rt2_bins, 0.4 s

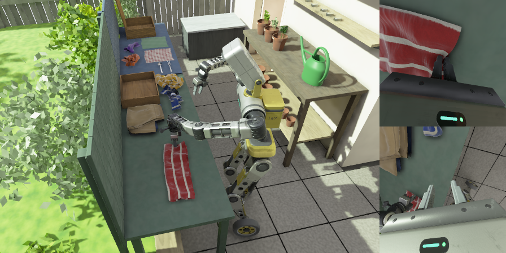R 349 -330 1030, 26 0 -96, -74 -64 -20, 40. L 499 -35 815, 0 11 -99, 6 -99 -11, 6. Base. Camera 336 1244 2112, 4 -75 -66, -100 -2 -3

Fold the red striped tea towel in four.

0 128 128 128 128 128 128 162 128 129 131 126 128 128 238 128 128 128
